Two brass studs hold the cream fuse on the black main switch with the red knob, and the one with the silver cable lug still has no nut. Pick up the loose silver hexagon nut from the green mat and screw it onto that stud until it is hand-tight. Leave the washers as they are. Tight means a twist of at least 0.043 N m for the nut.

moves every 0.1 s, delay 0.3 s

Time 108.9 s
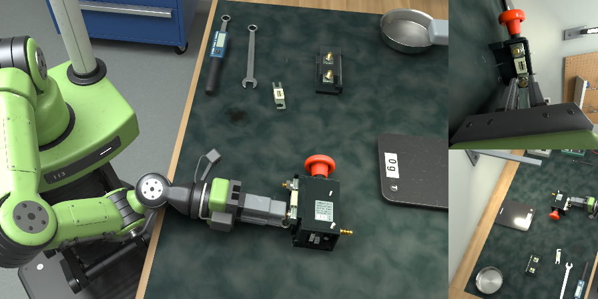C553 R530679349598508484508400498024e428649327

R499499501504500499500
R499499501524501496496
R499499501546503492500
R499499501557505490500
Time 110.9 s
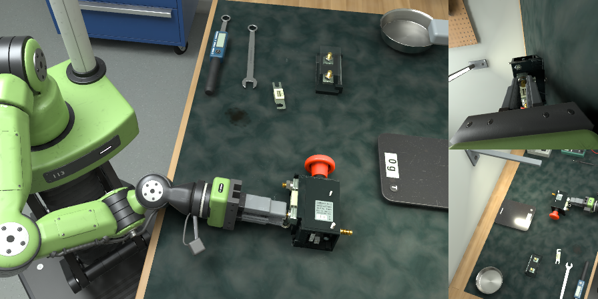C553 R530679349599507485492600500017e418664327

R498499500500500500510
R498499500500500500507
hold
hold
R499498500495500501500
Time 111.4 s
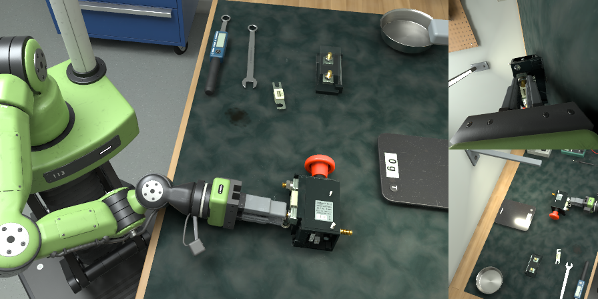C553 R530679349599508485493600501017e418664327

R499498500475498504500
R499499501454496508500
R499499501443495510500
R499498501441495510500
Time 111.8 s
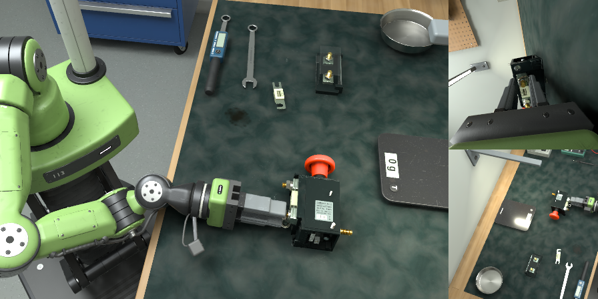C553 R530679349598508484492600499027e418664327

R499498500440496510500e506493499
R499498500440496510500
R499499501440495510500
R499498501440495510500
